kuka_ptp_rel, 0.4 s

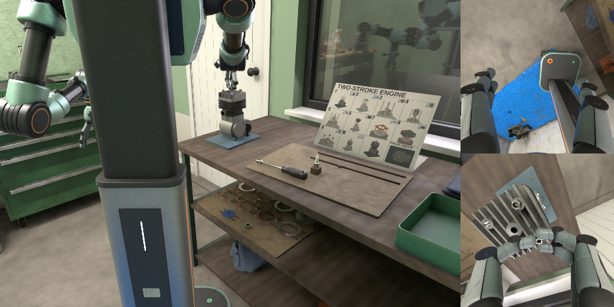R joints 50 -2 56 -2 -105 -16, 673 -225 239, 0 1 -100, 95 30 0, 0, tips 0 -10 129, 12 6 130, -12 6 130. L joints -29 12 134 11 -103 99, 277 254 132, 0 0 -100, 0 -100 0, 126, tips 0 75 145, 12 -74 147, -12 -74 147. Torso joints 836. Base. Camera -784 -250 540, 92 3 -40, 2 -100 -2

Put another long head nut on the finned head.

R: PTP_REL {A1 0.13, A2 -0.19, A3 -0.22, A4 -0.42, A5 0.18, A6 48.94}
L: PTP_REL {A1 0.02, A2 -0.12, A3 0.00, A4 -0.11, A5 -0.04, A6 -0.08}
